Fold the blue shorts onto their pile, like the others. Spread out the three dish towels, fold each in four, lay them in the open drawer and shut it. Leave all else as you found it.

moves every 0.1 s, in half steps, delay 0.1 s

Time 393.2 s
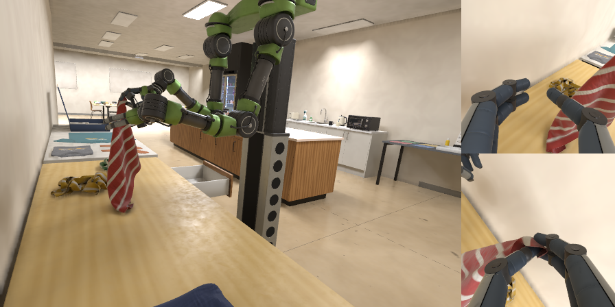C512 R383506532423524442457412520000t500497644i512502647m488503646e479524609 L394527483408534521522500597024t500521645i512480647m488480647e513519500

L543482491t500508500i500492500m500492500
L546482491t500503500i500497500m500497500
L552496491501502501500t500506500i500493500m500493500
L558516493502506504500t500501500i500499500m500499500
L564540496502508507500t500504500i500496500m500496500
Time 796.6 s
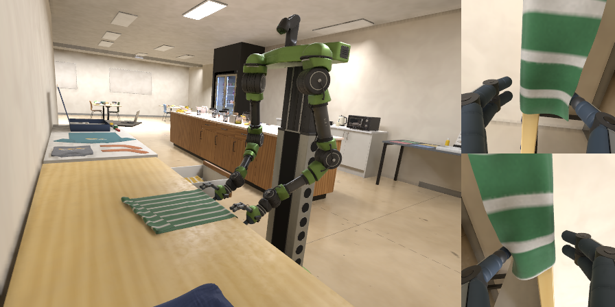C512 R471629583415497447503400502066t500458645i512542647m488542647e547559673 L513630518415497447497600499072t500545646i512455647m488456647e626558556

R510500507t500504500i500497500m500497500 L510500507t500488498i500509499m500509499
R512500508t500512498i500492499m500492499 L512500508t500496500i500504500m500505500
R512502508t500501500i500499500m500499500 L512502508t500497500i500505500m500504500
R512502508t500509499i500492499m500492499 L512502508t500493499i500505499m500505499
R510502507t500500501i500497501m500497501 L510502507t500484497i500511498m500511498
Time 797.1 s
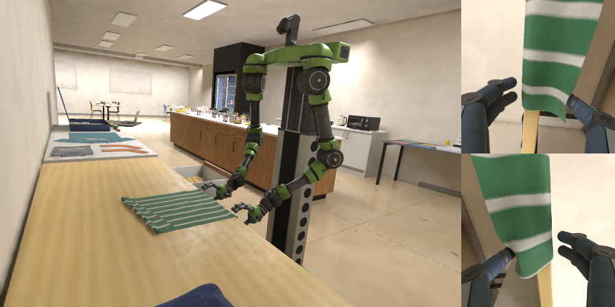C512 R473629585415497447503400502053t500466645i512535646m488536646e547558675 L515630519415497447497600498056t500536645i512463647m488463646e628558555

R510500507t500505500i500496500m500496500 L510500507t500496500i500505500m500505500
R509500505t500514497i500490498m500490498 L509500505t500498500i500503500m500503500
R509500505t500503500i500495500m500495500 L507502504t500503501i500502501m500501501
R509502505t500501500i500498500m500498500 L507502504t500497500i500502500
R509502505t500504500i500495500m500496500 L507504504t500498501i500502501m500502501
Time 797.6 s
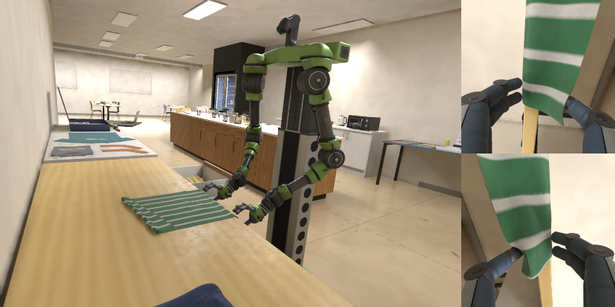C512 R475629586415496447503400502037t500474644i512527646m488528646e546558677 L517630520415497447497600499042t500529645i512470646m488470646e629557554

R507502504t500500501i500500501m500500501 L506502505t500496500i500503500m500503500
R507502504t500506499i500495499m500495499 L506502505t500489497i500510498m500510498
R506502505t500499501i500498501m500499501 L506502505t500498500i500505500m500505500
R506502505t500503500i500497500m500497500 L507504504t500496500i500503500m500503500
R506504505t500511497i500491498m500491498 L506504503t500489497i500509498m500509498
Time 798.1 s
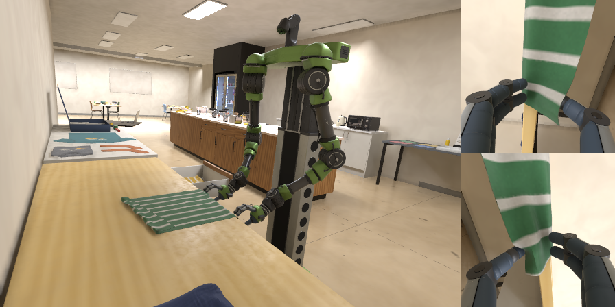C512 R476630586415497447503400502030t500477645i512524646m488524646e545558678 L518631521415497447497600499028t500522644i512476646m488477646e629557553

Rt500503501i500495500m500496500 L504504501t500497501i500504500m500504500
R504504501m500497501 L503504503i500503501m500503501
R503504500t500502500i500498500m500498500 L503504503t500499500i500501500m500501500
R503504500t500516493i500488496m500488496 L503506503t500487495i500510497m500510497
R501504501t500525487i500481492m500481492 Lt500499500i500501500m500501500
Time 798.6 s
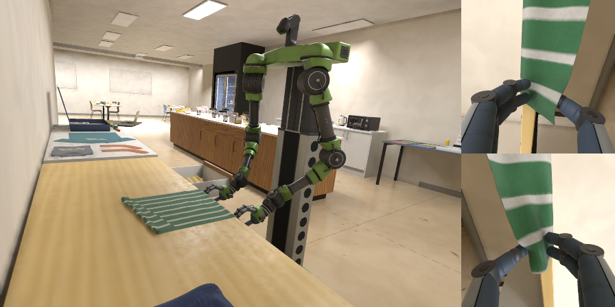C512 R477631587415496447503400502011t500487643i512515645m488516645e544558678 L519632522415497447497600498013t500514643i512483645m488484645e629557552

Rt500497502i500501501m500501501 Lt500494498i500506499m500506499
Rt500498502i500500501m500499501 Lt500506503i500498502m500498502
R501500501t500504499i500495499m500495499 Lt500501501i500500501m500500501
Rt500492503i500505502m500504502 L500500500t500506503i500498502m500497502
Ri500507503m500506503 Li500499501
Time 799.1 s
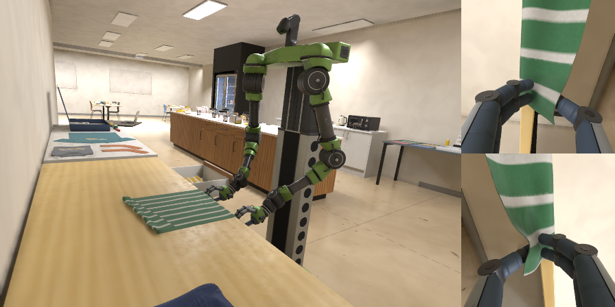C512 R477631587415496447503400502000t500495641i512508643m488509643e544558678 L519632522415497447497600498011t500514644i512485646m488485646e629557552

Rt500488505i500508503m500507503 Lm500499500
Rt500495502 Lt500501500
Rm500501500
hold
hold
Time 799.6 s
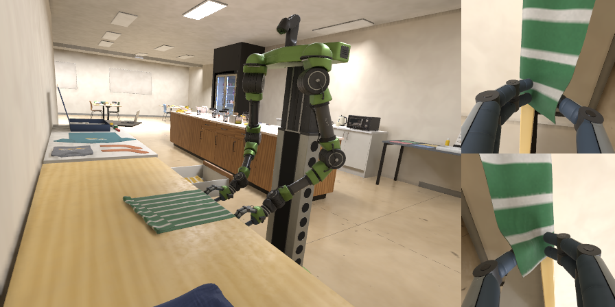C512 R477631587415496447503400502016t500483646i512516647m488516647e544558678 L519632522415497447497600498016t500517645i512484647m488484646e629557552

hold
hold
hold
hold
hold
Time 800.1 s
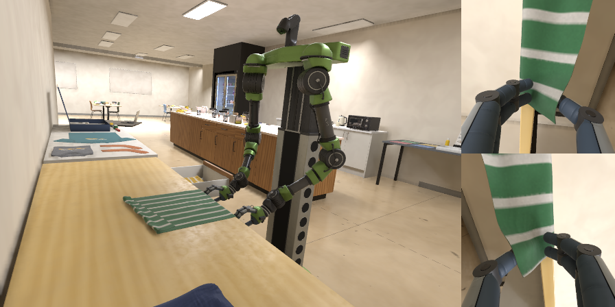C512 R477631587415496447503400502016t500483646i512516647m488516646e544558678 L519632522415497447497600498016t500517645i512484647m488484646e629557552

hold
hold
hold
hold
hold
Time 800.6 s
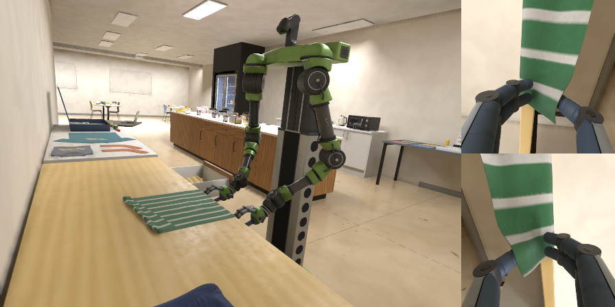C512 R477631587415496447503400502016t500483646i512516647m488516646e544558678 L519632522415497447497600498016t500517645i512484647m488484646e629557552

Rt500501500i500499500 Li500501500
R500500500t500505498i500496499m500497499 Lt500495498i500504498m500503499
Rt500501500i500499500m500500501 Lt500499500i500501500m500499500
Rt500506498i500496499m500496499 Lt500495498i500505498m500504499
Rt500502500i500498500m500497500 Lt500498501i500502501m500503501
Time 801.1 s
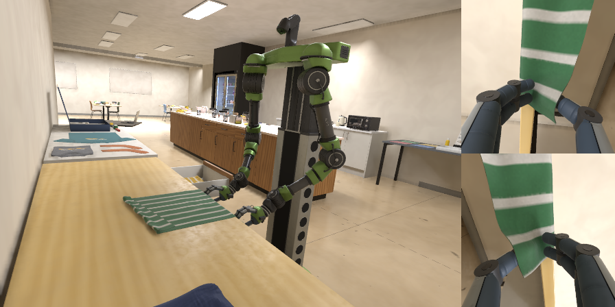C512 R477631587415496447503400502012t500485645i512514646m488515647e544558678 L519632522415497447497600498012t500515645i512486646m488485646e629557552

R500500500t500504499i500496499m500496499 L500502500t500496499i500503499m500504499
R500502500t500510496i500491497m500492497 Lt500487494i500510496m500510496
Rt500501500i500498500m500498500 Lt500497499i500503499m500503499
Rt500505498i500496499m500495499 Lt500495499i500505499m500505499
Rt500493503i500505502m500504502 Lt500497499
